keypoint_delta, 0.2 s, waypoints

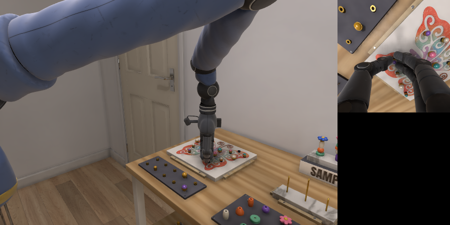R 130 464 842, 0 100 0, 15 0 99, 2, tips 0 -13 176, 15 9 177, -15 14 179. Camera 512, -1 32 95, 100 4 0

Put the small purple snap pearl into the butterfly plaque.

R501503500500501505499501496t500503499i500500500m500495498
